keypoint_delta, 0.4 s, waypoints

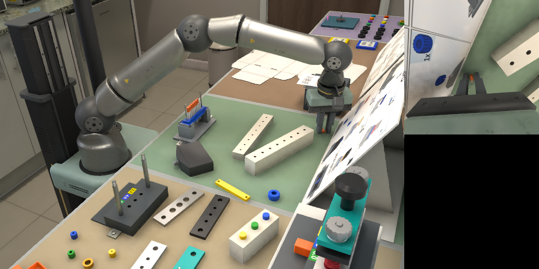R 306 609 957, 0 99 10, -100 0 -3, 14. Camera 623, -3 54 84, 100 6 0

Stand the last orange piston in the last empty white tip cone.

R500500500486500499514500500
